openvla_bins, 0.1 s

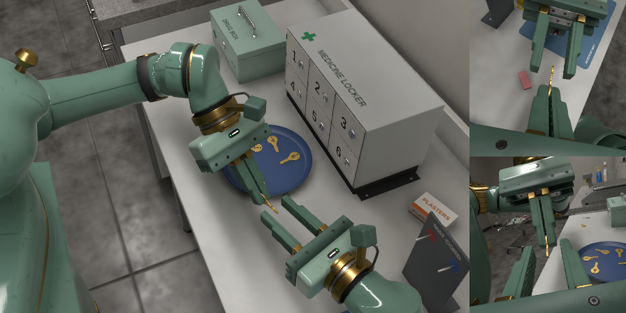R 65 82 742, -63 -58 52, 77 -52 36, 30. L 37 58 762, 46 85 24, -77 52 -37, 2. Camera 800, -5 -63 -78

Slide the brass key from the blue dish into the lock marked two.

133 132 124 128 128 128 70 127 123 132 128 122 121 1
